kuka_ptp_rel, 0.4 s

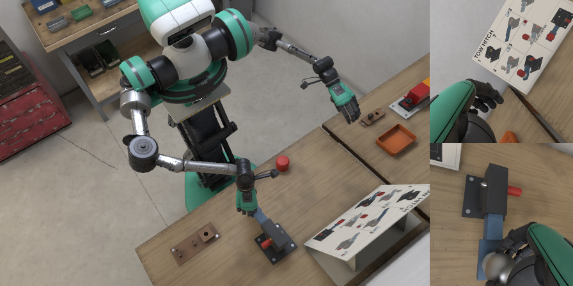R joints 89 27 -106 84 -101 73 -89, 493 -71 999, -38 22 -90, 78 -45 -44, 39, tips 16 20 124, 22 73 125, 4 76 125, -13 72 122, -28 74 110. L joints -25 46 29 119 52 -48 -19, 439 442 1059, 37 19 -91, -90 30 -31, 75, tips 15 -2 124, 21 -91 125, 4 -92 125, -12 -92 122, -27 -90 109. Torso joints 404. Base. Camera 922 -333 2166, -52 21 -83, 54 84 -13

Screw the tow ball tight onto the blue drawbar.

R: PTP_REL {A1 -2.21, A2 -1.10, A3 2.53, A4 -0.43, A5 3.35, A6 9.56, A7 50.54}
R: GRIP(25.2)
R: SET_thumb({thumb_x -1.0, thumb_y -17.3, thumb_z 5.6})
R: SET_index({index_x -0.1, index_y 9.1, index_z 2.1})
R: SET_middle({middle_x -0.3, middle_y 4.4, middle_z 1.0})
R: SET_ring({ring_x 0.0, ring_y -1.1, ring_z 0.0})
R: SET_little({little_x 0.0, little_y -1.6, little_z 0.0})
L: PTP_REL {A1 -0.37, A2 -0.29, A3 0.09, A4 -0.03, A5 0.06, A6 0.35, A7 -0.34}
L: GRIP(74.4)
SET_torso({t1 2.4})
